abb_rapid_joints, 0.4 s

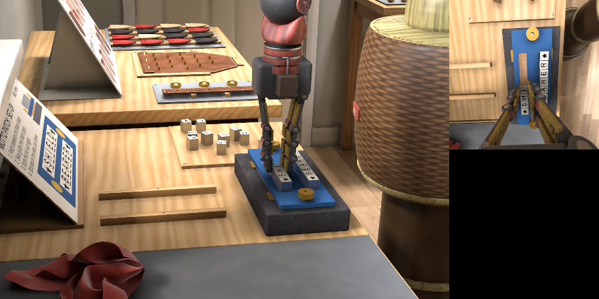R joints -44 22 38 95 -1 25 -55, 405 356 74, 0 -1 -100, -99 -16 0, 18. Torso joints 261. Camera 527 1555 555, -2 -93 -36, -100 2 1
MoveAbsJ [-43.7,21.6,38.2,94.6,-0.8,25.4,-54.7], vmax, fine, tool0;
g_MoveTo 18.3;
Set_torso [260.9];

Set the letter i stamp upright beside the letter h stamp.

MoveAbsJ [-43.7,21.7,38.3,94.6,-0.5,25.3,-55.0], vmax, fine, tool0;
g_MoveTo 28.5;
